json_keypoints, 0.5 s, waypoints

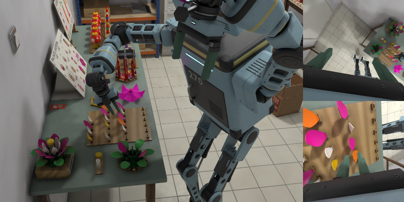R 383 -319 93, -34 19 -92, -83 40 39, 22. L 445 318 688, 21 0 -98, 0 -100 0, 110. Base. Camera 898 867 1084, -42 -69 -59, -85 52 0
{"right": {"points": [423.7, -342.1, 203.5, 400.1, -327.9, 84.8, 365.2, -311.0, 101.2]}, "left": {"points": [420.0, 318.1, 805.1, 445.0, 252.9, 687.8, 445.1, 382.9, 687.7]}, "base": [0.0, 0.0, 0.000]}

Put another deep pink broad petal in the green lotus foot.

{"right": {"points": [413.1, -360.1, 194.4, 388.0, -347.6, 75.9, 352.6, -331.8, 92.5]}, "left": {"points": [420.3, 318.3, 805.0, 445.3, 253.2, 687.6, 445.4, 383.2, 687.6]}}
